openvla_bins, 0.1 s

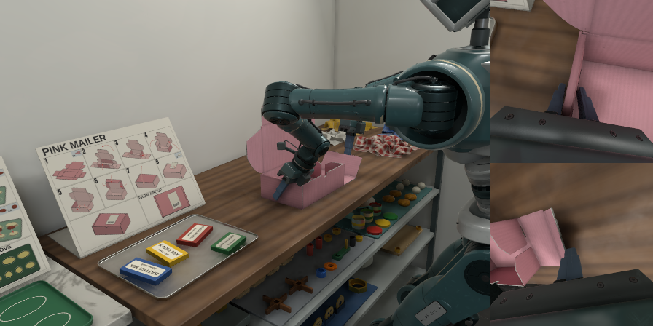R 379 -40 1606, -15 98 13, 68 1 74, 0. L 110 99 1356, -47 75 47, 65 -7 75, 25. Base. Camera 1340, -4 -95 -32

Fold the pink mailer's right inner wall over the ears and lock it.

128 128 128 128 128 128 0 128 128 128 128 128 128 56 128 128 128
